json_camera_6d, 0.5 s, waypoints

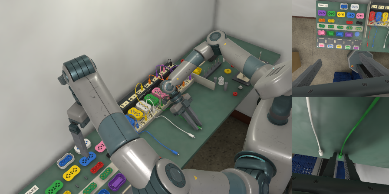R 268 149 1599, 61 78 17, 60 -59 54, 24. L -147 120 948, 7 71 70, 48 -64 60, 128. Base. Camera 1264, -7 -71 -70
{"right": {"position": [0.268, 0.149, 1.599], "rotation": [-0.513, 0.226, 0.828, 0.605, -0.589, 0.536], "gripper": 0.024}, "left": {"position": [-0.147, 0.120, 0.948], "rotation": [-0.875, -0.296, 0.383, 0.479, -0.641, 0.600], "gripper": 0.128}, "base": [0.000, 0.000, 0.000]}

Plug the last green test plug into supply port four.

{"right": {"position": [0.265, 0.143, 1.595], "rotation": [-0.543, 0.168, 0.823, 0.612, -0.592, 0.525], "gripper": 0.000}, "left": {"position": [-0.147, 0.120, 0.949], "rotation": [-0.875, -0.296, 0.383, 0.479, -0.640, 0.601], "gripper": 0.128}, "base": [0.000, 0.000, 0.000]}
